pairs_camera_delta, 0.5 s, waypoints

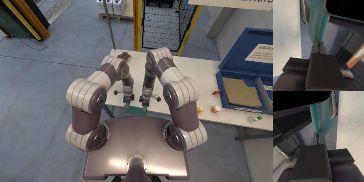R 61 140 840, -7 80 60, 15 -59 79, 8. L -67 117 853, -6 79 61, -15 60 -79, 8. Base. Head 0 62. Camera 1751, 0 -47 -88

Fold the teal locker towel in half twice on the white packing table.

R: position x=+1 y=+25 z=+37 rotation rx=-2.1 ry=-0.3 rz=-0.2 grip=-3 | L: position x=+0 y=+22 z=+38 rotation rx=-1.6 ry=-0.5 rz=+0.3 grip=-2 | base forward=+0 left=+0 turn_left=+0.0
